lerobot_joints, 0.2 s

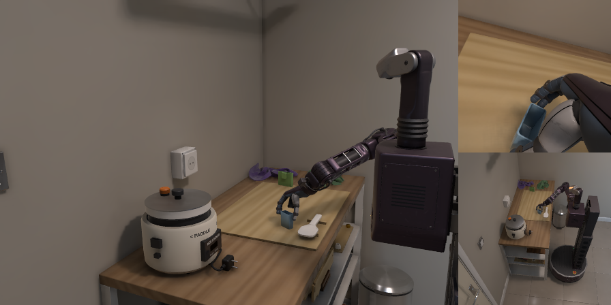R joints 88 82 -110 130 -147 55 -74, 439 -276 59, 17 30 -94, 87 -49 0, 62, tips 13 2 105, 20 76 105, 6 77 105, -8 33 55, -18 32 50. Torso joints 626. Base. Camera 20 975 588, 44 -87 -22, -89 -45 -3
{"j1.pos": 87.5, "j2.pos": 81.7, "j3.pos": -109.9, "j4.pos": 130.1, "j5.pos": -146.8, "j6.pos": 55.2, "j7.pos": -74.1, "grip.pos": 77, "thumb_x.pos": 12.7, "thumb_y.pos": 1.7, "thumb_z.pos": 104.6, "index_x.pos": 19.8, "index_y.pos": 76.3, "index_z.pos": 105.3, "middle_x.pos": 5.6, "middle_y.pos": 76.6, "middle_z.pos": 105.2, "ring_x.pos": -8.4, "ring_y.pos": 33.5, "ring_z.pos": 55.4, "little_x.pos": -18.3, "little_y.pos": 32.3, "little_z.pos": 49.7, "t1.pos": 626.1, "forward.pos": 0.0, "left.pos": 0.0, "turn_left.pos": 0.0}

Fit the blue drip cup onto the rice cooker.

{"j1.pos": 87.5, "j2.pos": 81.3, "j3.pos": -109.8, "j4.pos": 129.8, "j5.pos": -146.7, "j6.pos": 55.1, "j7.pos": -74.0, "grip.pos": 77, "thumb_x.pos": 12.6, "thumb_y.pos": 1.5, "thumb_z.pos": 104.1, "index_x.pos": 19.8, "index_y.pos": 76.3, "index_z.pos": 105.3, "middle_x.pos": 5.6, "middle_y.pos": 76.6, "middle_z.pos": 105.3, "ring_x.pos": -8.4, "ring_y.pos": 33.4, "ring_z.pos": 55.4, "little_x.pos": -18.1, "little_y.pos": 32.3, "little_z.pos": 49.8, "t1.pos": 626.1, "forward.pos": 0.0, "left.pos": -0.1, "turn_left.pos": 0.0}
